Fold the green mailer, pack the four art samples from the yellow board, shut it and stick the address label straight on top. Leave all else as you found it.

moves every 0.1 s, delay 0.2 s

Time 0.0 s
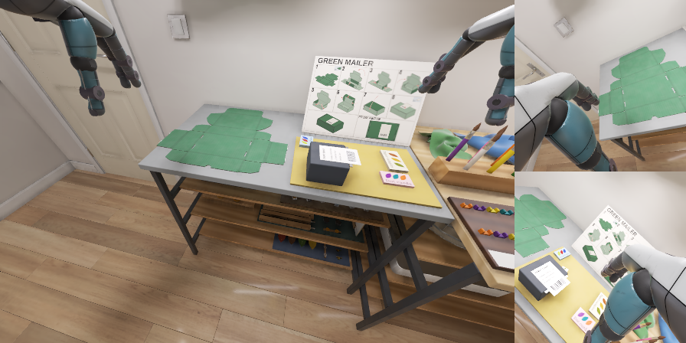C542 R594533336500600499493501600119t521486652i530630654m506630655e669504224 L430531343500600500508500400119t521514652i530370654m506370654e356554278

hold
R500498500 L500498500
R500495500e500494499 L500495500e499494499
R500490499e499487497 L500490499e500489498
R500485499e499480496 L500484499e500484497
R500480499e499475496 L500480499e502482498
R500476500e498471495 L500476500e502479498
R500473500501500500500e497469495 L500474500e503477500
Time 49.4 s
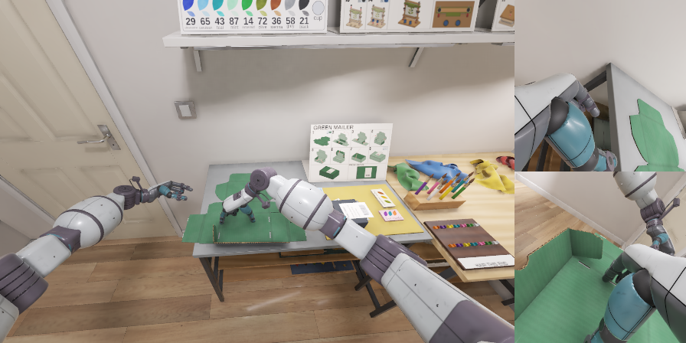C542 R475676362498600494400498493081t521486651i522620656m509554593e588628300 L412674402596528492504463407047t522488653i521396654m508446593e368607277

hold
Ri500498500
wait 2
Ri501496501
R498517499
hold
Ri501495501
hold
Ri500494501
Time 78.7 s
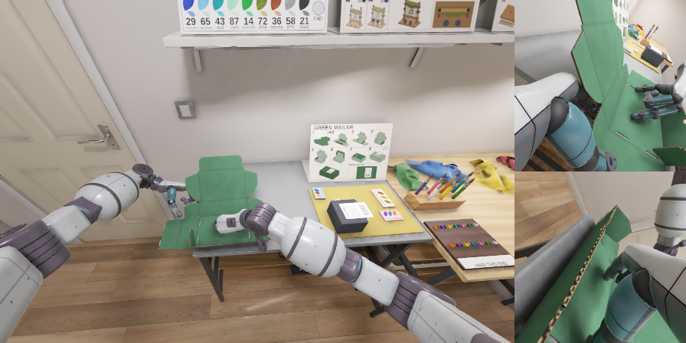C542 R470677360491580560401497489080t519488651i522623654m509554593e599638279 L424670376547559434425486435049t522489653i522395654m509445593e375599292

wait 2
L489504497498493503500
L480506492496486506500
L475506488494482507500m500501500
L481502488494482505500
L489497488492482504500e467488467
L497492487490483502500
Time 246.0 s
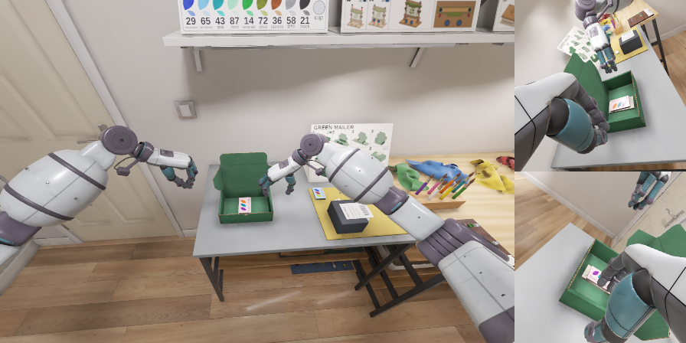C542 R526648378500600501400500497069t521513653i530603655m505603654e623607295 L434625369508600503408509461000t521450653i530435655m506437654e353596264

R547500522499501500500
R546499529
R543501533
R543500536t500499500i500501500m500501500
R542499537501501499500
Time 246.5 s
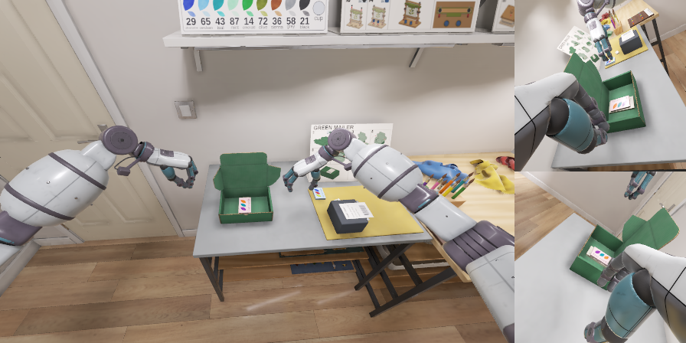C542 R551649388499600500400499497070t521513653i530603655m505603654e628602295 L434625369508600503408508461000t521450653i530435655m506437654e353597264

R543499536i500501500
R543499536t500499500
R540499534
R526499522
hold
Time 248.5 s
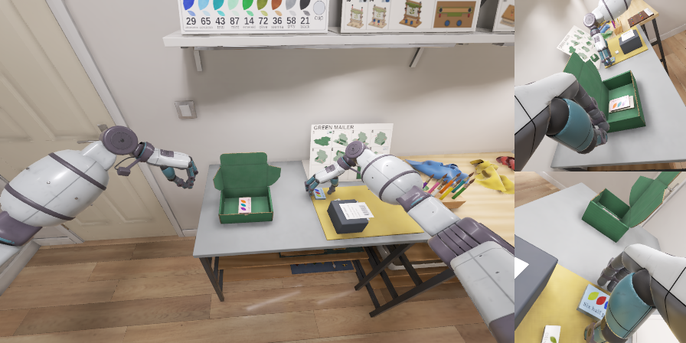C542 R576675399500600500400500497072t521512653i530604655m505604654e623605297 L434625369508600503408508461000t521450653i530435655m506437654e353596264

Rt500502500i500498500m500499501
Rt500505500i500495500m500495501
hold
Rt500505500i500495500m500495500
Rt500504500i500495500m500494500
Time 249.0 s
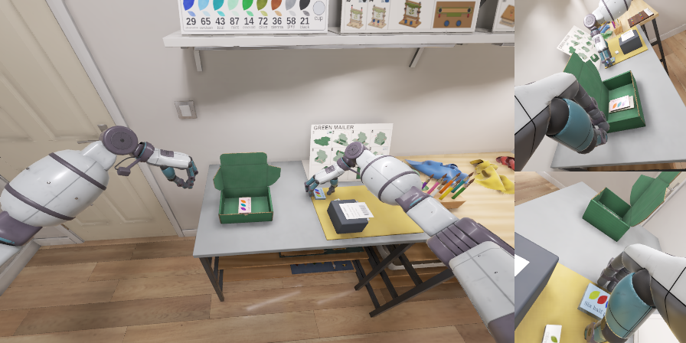C542 R576675399500600500400500497067t521514653i530601655m505602655e623605297 L434625369508600503408508461000t521450653i530435655m506437654e353597264

Rt500504500i500495500m500494500
Rt500504500i500495500m500494500
Rt500504500i500495500m500494500
Rt500504500i500495500m500494500
Rt500504500i500495500m500494500
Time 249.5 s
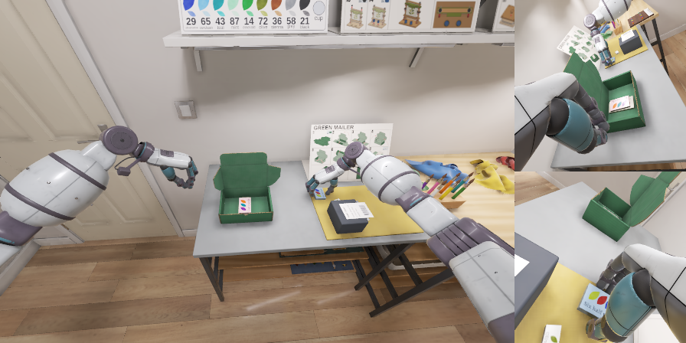C542 R576675399500600500400500497053t521520653i530594655m506593655e623605297 L434625370508600503408508461000t521450653i530435655m506437654e353597264

Rt500499500i500495500m500499500
Rt500499500i500495500
Rt500506499i500497499m500497499
Rt501513499i500495499m500495499
R500500500t501518497i500493498m500494498
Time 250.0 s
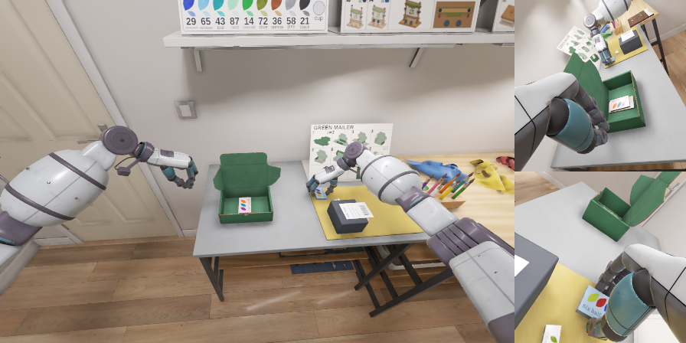C542 R576675399500600500400500497049t521520653i530588655m505589655e623605297 L434625370508600503408508461000t521450653i530435655m506437654e353597264

R500498500t501516497
R500497500t501516497i500491498m501493498
R500496500
R500496500
R500496500
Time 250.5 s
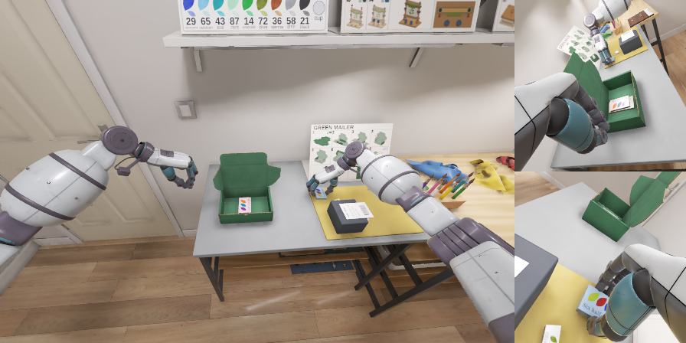C542 R576674399500600500400500497045t522523653i530589654m506589655e623605297 L434625369508600503408508461000t521450653i530435655m506437654e353597264

R500494500
R500488500
R500481500
R500473500e509489501
R499471499
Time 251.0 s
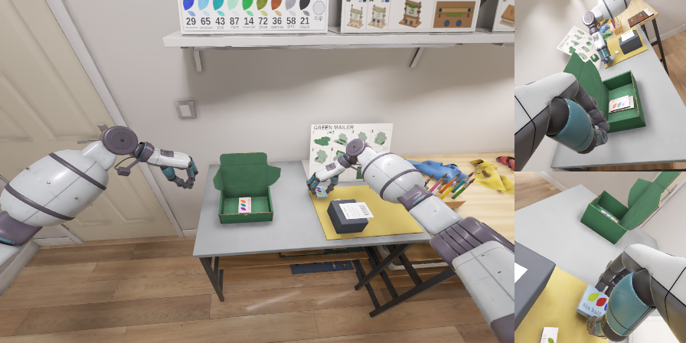C542 R576669400500600500400500497045t522523653i530589654m506589655e624604297 L434625369508600503408508461000t521450653i530435655m506437654e353597264

R500480499
R500493500499500501500
hold
hold
hold
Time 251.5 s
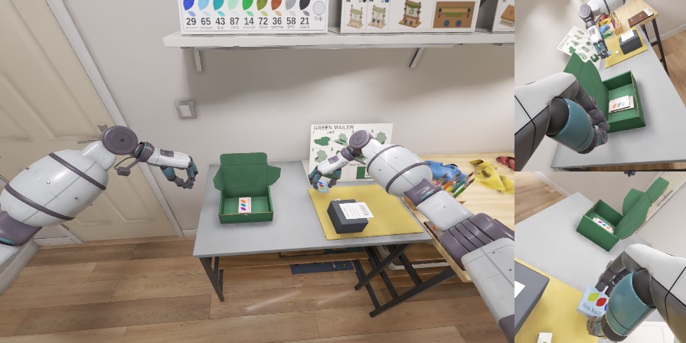C542 R576661399499600500400499497045t522523653i530589654m506589655e627601297 L434625369508600503408508461000t521450653i530435655m506437654e353597264

R494482498
R487467496
R475465494
R464479491
R453492490
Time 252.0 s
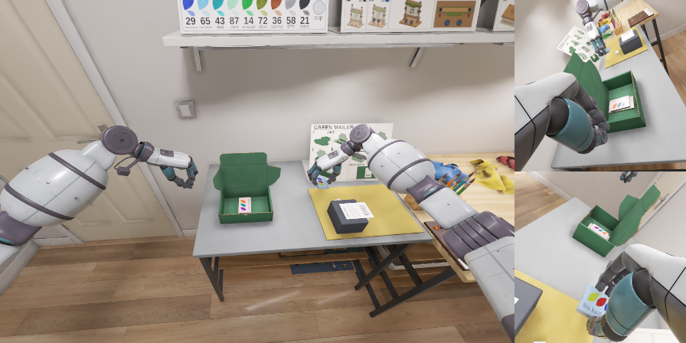C542 R571651399499600500400499497045t522523653i530589654m506589655e628598298 L434625370508600503408509461000t521450653i530435655m506437654e353596264

R447496490500499500500e490506506
R443500488
R443500488
R443501487
R444501487500499500500
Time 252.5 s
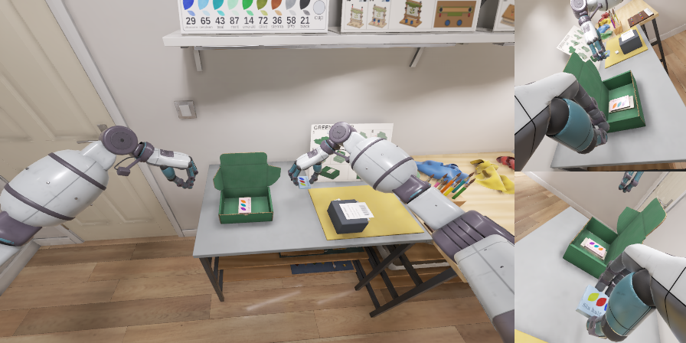C542 R545649393500600500400500496045t522523653i530589654m506589655e622602300 L434625369508600503408508461000t521450653i530435655m506437654e353596264

R443501487
R443500489
R443500488e476507511
R443500488
R444499488500499501500
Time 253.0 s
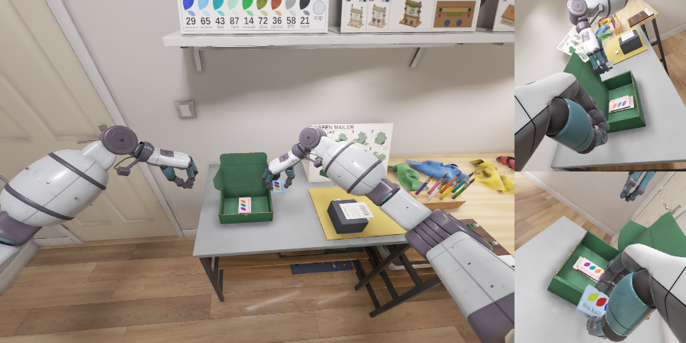C542 R516649386500600500400500496045t522523653i530589654m506589655e610607305 L434625369508600503408508461000t521450653i530435655m506437654e353596264

R444501488
R449505489
R455510491
R468521493
R480530495
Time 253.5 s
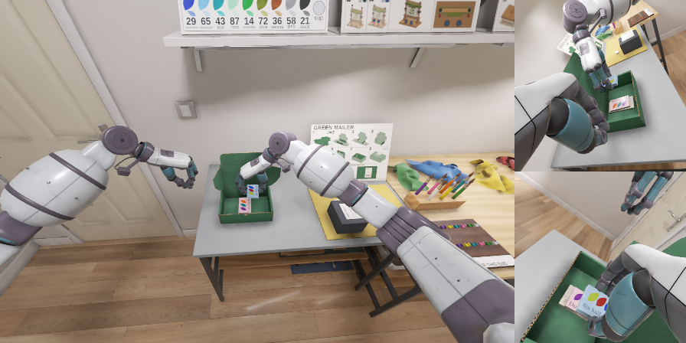C542 R489651381500600500400500495045t522523653i530589654m506589655e596612311 L434625369508600503408508461000t521450653i530435655m506437654e353596264

R492539498501500500500
R498540500
R501534500
R501523500t500511499i500493499m500494499
R501511500t500504500i500498500m500498500
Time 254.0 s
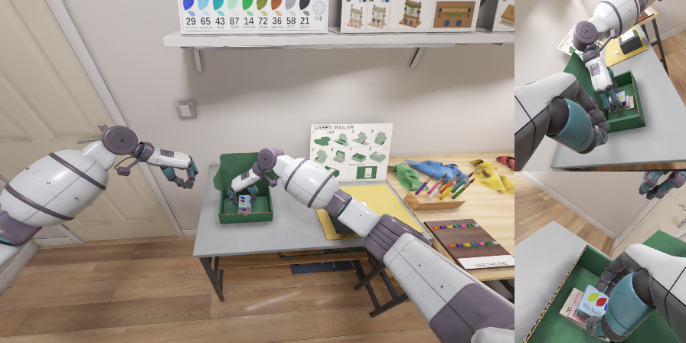C542 R484668379500600500400500495045t522523653i530589654m506589655e590618307 L434625369508600503408508461000t521450653i530435655m506437654e353597264

R500504500t500499500i500501500m500501500
hold
Ri500501500m500501500
Rt500499500i500501500m500501500
Rt500497500i500503500m500503500
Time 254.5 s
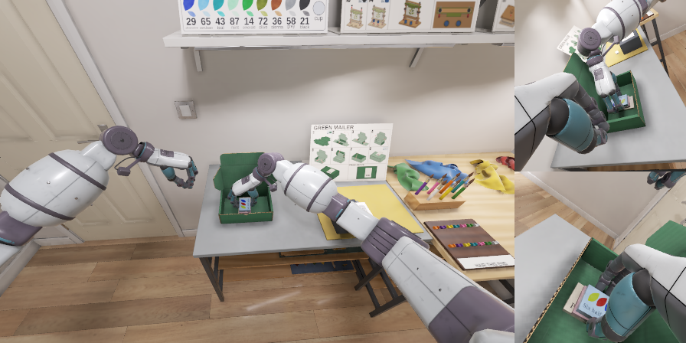C542 R484671380500600500400500495049t522521653i530590654m506590655e590619307 L434625369508600503408508461000t521450653i530435655m506437654e353597264

Rt500494500i500508500m500509500
Rt500494500i500509500m500509500
Rt500497500i500506500
hold
Rt500501500
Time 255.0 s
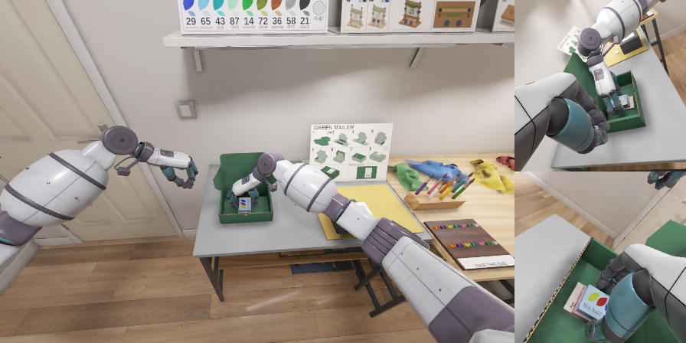C542 R484671380500600500400500495063t521515653i530599655m506599655e590619307 L434625369508600503408508461000t521450653i530435655m506437654e353597264

R500499500
R500491500
R500481500e505491506
R500466500
R502457499
R509456500499499500500
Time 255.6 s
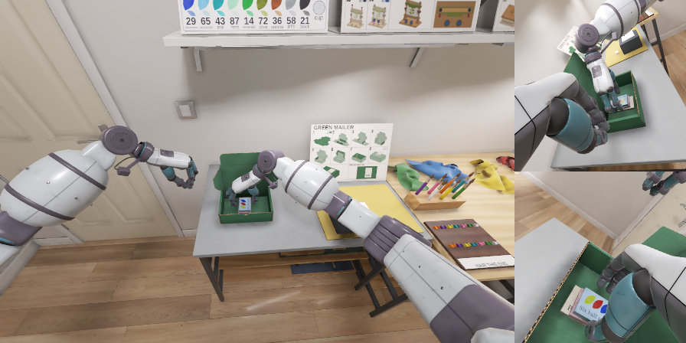C542 R484664380500600501400500495063t521516653i530599655m506600655e591616309 L434625369508600503408509461000t521450653i530435655m506437654e353596264

R521465502t500501500m500499499
R537480505499498500500
R548490508
R556498509500498500500t500501500i500499500
R557500509500497500500m500499500
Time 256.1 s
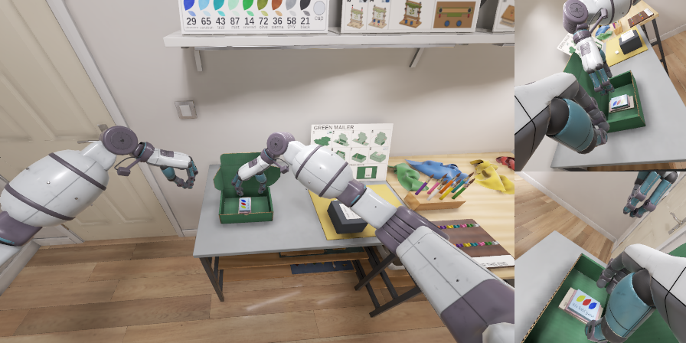C542 R497649382500600501400500493062t521517653i530599655m506599654e601610309 L434625369508600503408509461000t521450653i530435655m506437654e353597264

R557500508499497500500t500504500i500497500
R556500508499497499500t500501500i500499500
R557500508t500503500i500498500e527487491
R557500509500498499500t500506500i500496500m500498500
R558499509500498500500t500501500i500499500m500500501
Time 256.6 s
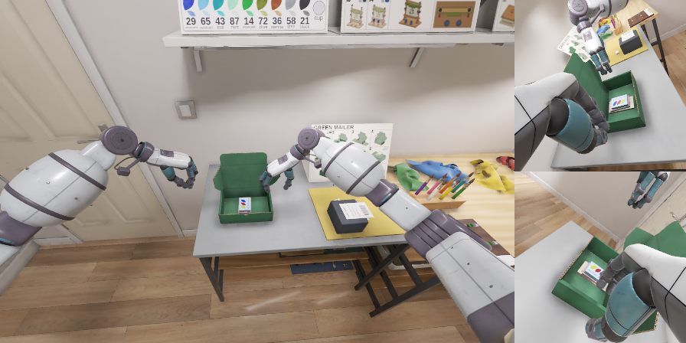C542 R526649386500600500401500488058t522519653i530597655m506598654e616606303 L434625369508600503408509461000t521450653i530435655m506437654e353597264

R557499508500497500500t500505500i500497500m500498500
R557500508499497499500t500498500i500501500m500499500
R556500509499497499500m500498500
R557500509i500501500
R557500509500498499500t500499500i500499500m500499500e515486495
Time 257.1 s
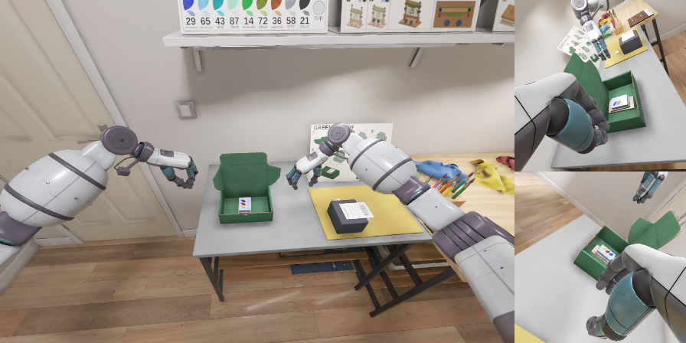C542 R552649390500600500401500484053t522523653i530595655m506596654e624601299 L434625369508600503408509461000t521450653i530435655m506437654e353597264

R558500508500497499500e514485497
R557499508500497499500t500501500m500499500e510486499
R557500508500498499500e508488500
R552499509500498499500e505488502
R534501505
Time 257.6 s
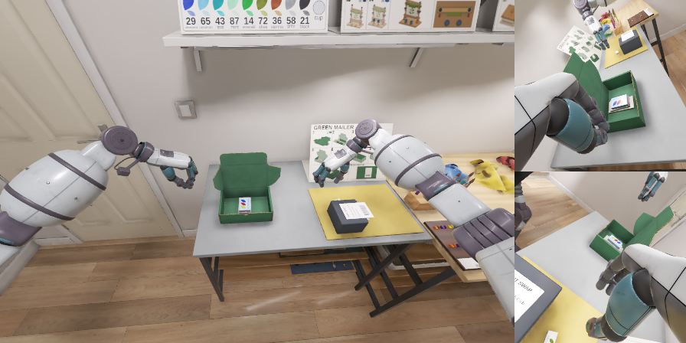C542 R584649394500600500402500479053t522521653i530594655m506595655e632594297 L434625369508600503408509461000t521450653i530435655m506437654e353596264

R513500502
hold
hold
hold
hold
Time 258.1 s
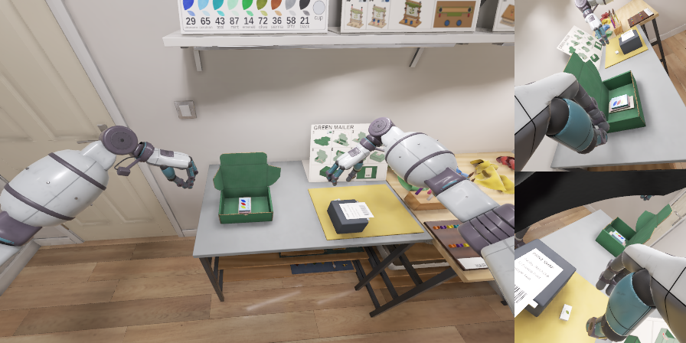C542 R593649396500600500403500478053t522522653i530594655m506594655e633592297 L434625369508600503408508461000t521450653i530435655m506437654e353596264

R504514487500500501500
R508528476500499502500
R508539476
R504538488
R501541497
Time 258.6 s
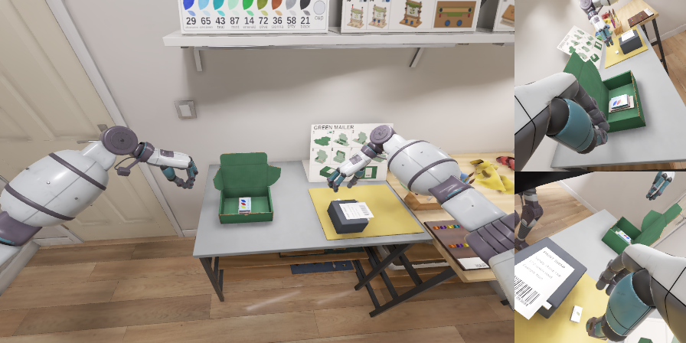C542 R595658389499600500403499477052t522522653i530594655m506594655e636596291 L434625369508600503408509461000t521450653i530435655m506437654e353597264

R500541500
R500526501
R500510500
hold
hold
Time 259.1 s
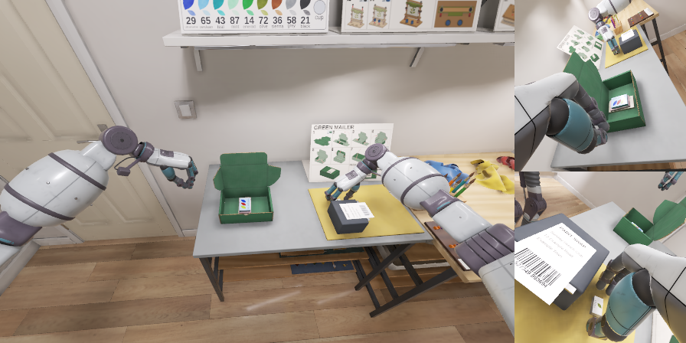C542 R595673387498600500403498477052t522522653i530594655m506594655e632601290 L434625369508600503408508461000t521450653i530435655m506437654e353596264

hold
hold
hold
R500502500
R500504500
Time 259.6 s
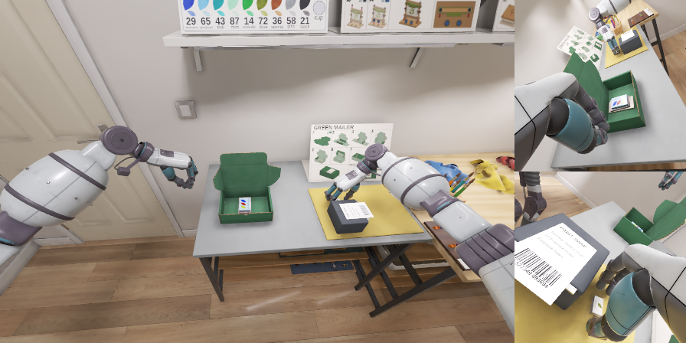C542 R595673387499600500403498477052t522522653i530594655m506594655e632601290 L434625369508600503408508461000t521450653i530435655m506437654e353596264

R500506500
R500506501
R500506501
R500500500
Rt499500500
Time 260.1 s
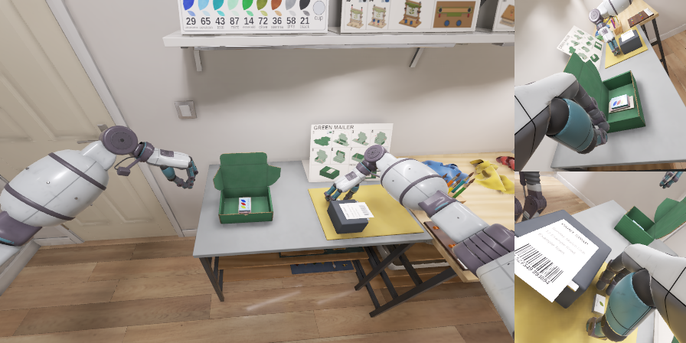C542 R596675388499600500403499477052t522522653i530594655m506594655e632602291 L434625369508600503408508461000t521450653i530435655m506437654e353596264

hold
hold
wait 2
R499501500
R499501499t500502500i500498500m500498500
Rt500505500i500495500m500495500
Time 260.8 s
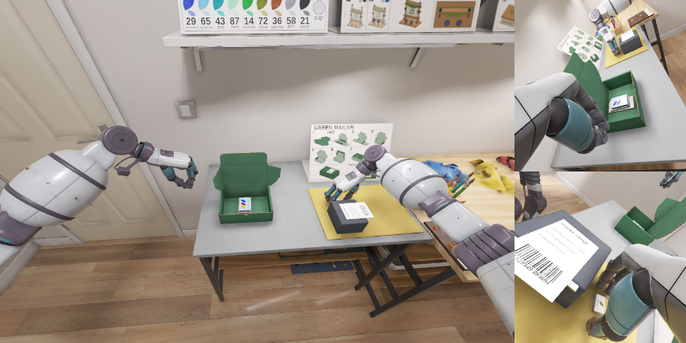C542 R595675388499600500403499477052t522522653i530594655m506594655e632602291 L434625369508600503408508461000t521450653i530435655m506437654e353596264

Rm500495500
Rt500505500i500495500m500495500
Rt500505500i500495500m500495500
Rt500505500i500495500m500495500
Rt500506500i500495500m500495500
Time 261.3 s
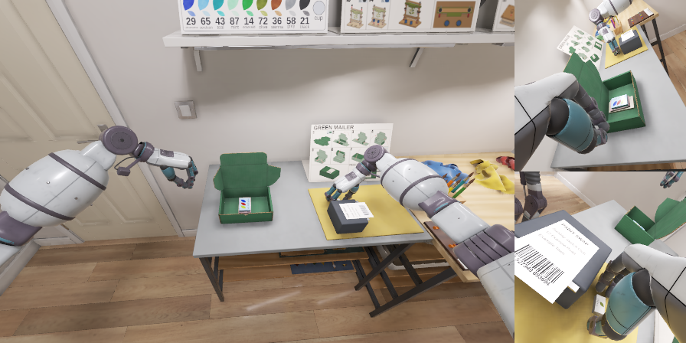C542 R595675387499600500403499477044t521524653i530588655m506589655e632602291 L434625369508600503408508461000t521450653i530435655m506437654e353597264

Rt500506500i500495500m500495500
Rt500507500i500495500m500495500
Rt500507499i500495500m500495500
Rt500508499i500495500m500495500
Rt500508499i500495500m500495500
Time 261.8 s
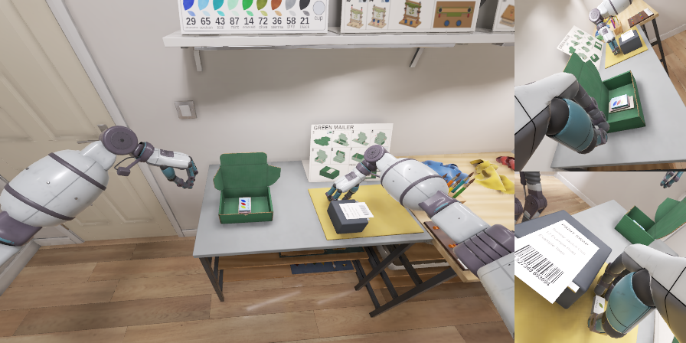C542 R595675387499600500403499477032t521529654i530581655m506581655e632602291 L434625369508600503408508461000t521450653i530435655m506437654e353597264

Rt500505499i500498499m500499499
Rt501511497i500495498m500499498
Rt501516496i499492497m500497498
Rt502516496
Ri499490497m500496499
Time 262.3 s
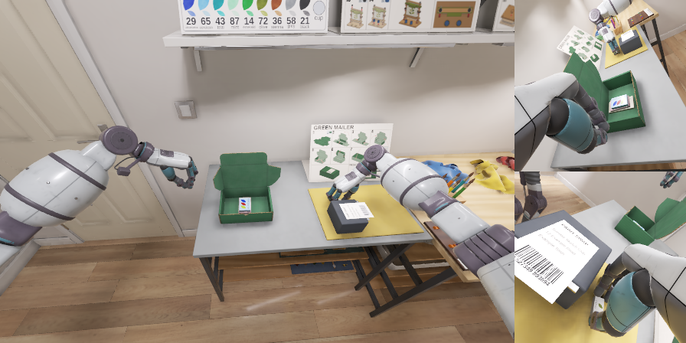C542 R595675387499600500403499477027t521532653i530579655m506578654e632602291 L434625369508600503408508461000t521450653i530435655m506437654e353597264

hold
R500499500
hold
R500498500
hold
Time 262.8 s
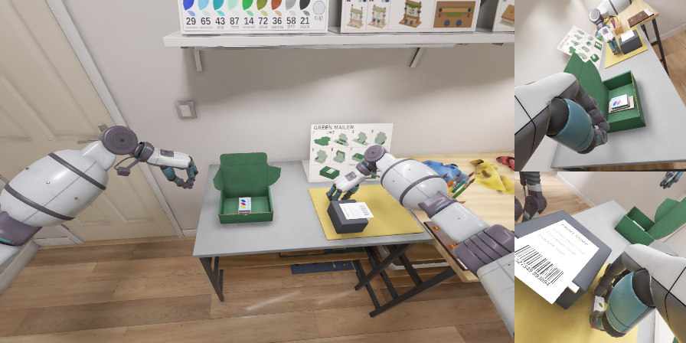C542 R595675387499600500403499477024t521533653i530579655m506576653e632602290 L434625369508600503408508461000t521450653i530435655m506437654e353596264

R500498500
R500498500
hold
R500498500
hold
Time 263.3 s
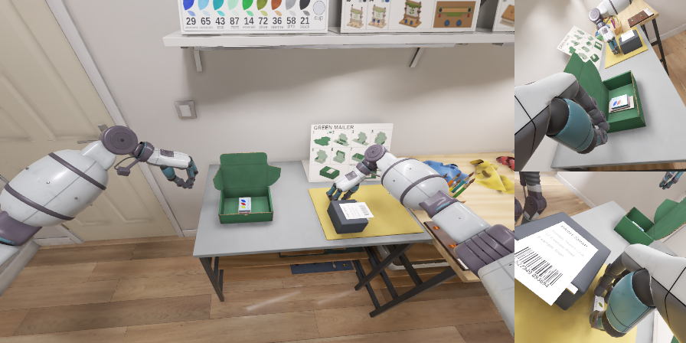C542 R595674387499600500403499477024t521533653i530579655m506576653e632602290 L434625369508600503408508461000t521450653i530435655m506437654e353596264

R500498500
R500498500
R500497500
hold
R501498500
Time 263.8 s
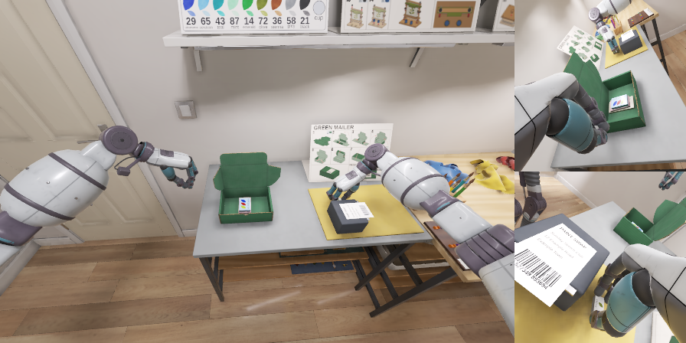C542 R595673387499600500403499477024t521533653i530579655m506576653e633601290 L434625369508600503408508461000t521450653i530435655m506437654e353596264

R501497500
R500491500i500489497m500499500
R499485500
R500476500
R500472499
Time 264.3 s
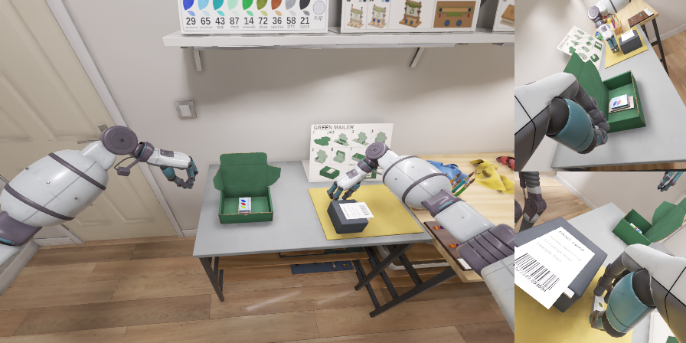C542 R595669387499600500403499477024t521533653i530579655m506576654e634600290 L434625369508600503408508461000t521450653i530435655m506437654e353596264

R500480499
hold
hold
hold
hold
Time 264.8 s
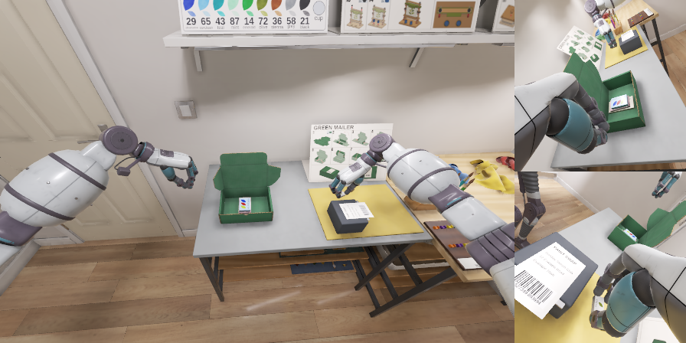C542 R595661387499600500403499477024t521533653i530579655m506576654e636598290 L434625369508600503408508461000t521450653i530435655m506437654e353597264

R494482500
R487466499500501500500
R475464498
R464478496499502500500e500497502
R451491496
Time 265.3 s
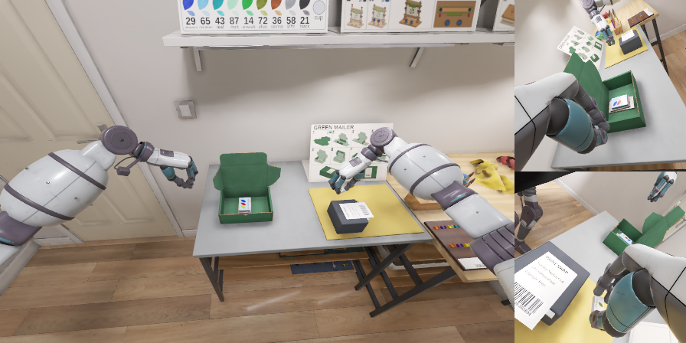C542 R591651387499600500402499478024t521533653i530579655m506576654e637596290 L434625370508600503408508461000t521450653i530435655m506437654e353596264

R445496498500502501500
R441501497500503501500
R442500496500503500500
R441499496500503500500i499488496
R441500496e482510511
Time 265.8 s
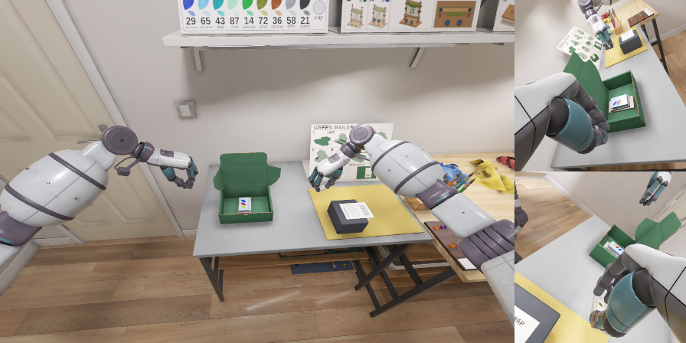C542 R564649385500600500402499482024t521534653i530579655m506576654e631600293 L434625369508600503408508461000t521450653i530435655m506437654e353596264

R441501496500503501500e481509512
R442500496
R442500496500503501500
R442501496500503500500
R441500496501503500500
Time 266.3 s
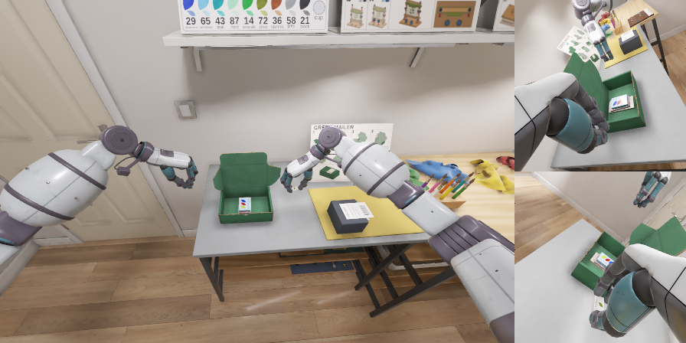C542 R534648383500600499401500487024t521533653i530579655m506576654e620605299 L434625369508600503408508461000t521450653i530435655m506437654e353596264

R441499496501502501500
R441500496500502501500
R442500497500503500500
R443501496500503500500
R446504496501503500500
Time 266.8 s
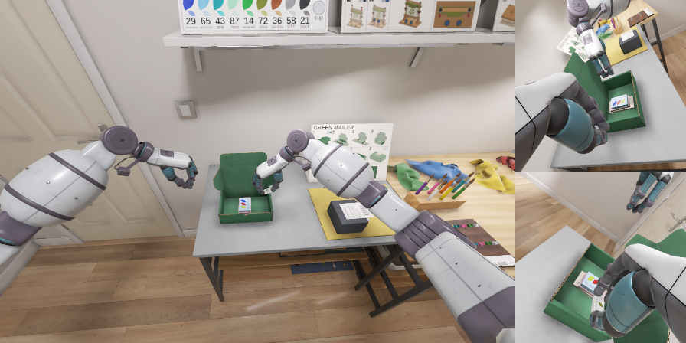C542 R504648381500600499400500492024t521533653i530579655m506576654e604610307 L434625369508600503408508461000t521450653i530435655m506437654e353596264

R456512497
R469521498e480508503
R484533499500501501500e489510496
R495539500
R500534501
